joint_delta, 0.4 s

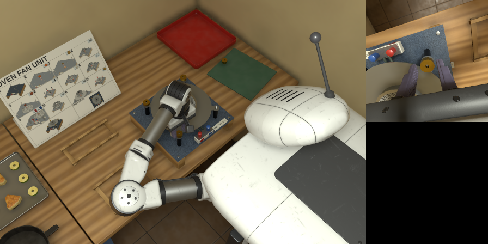R joints -71 98 71 138 71 96 113, 545 1 152, 0 0 -100, 5 100 0, 36. Torso joints 642. Base. Camera -26 486 1311, 42 -37 -83, -66 -75 0

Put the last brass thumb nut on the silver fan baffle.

R619579480412440490357503 B500500500
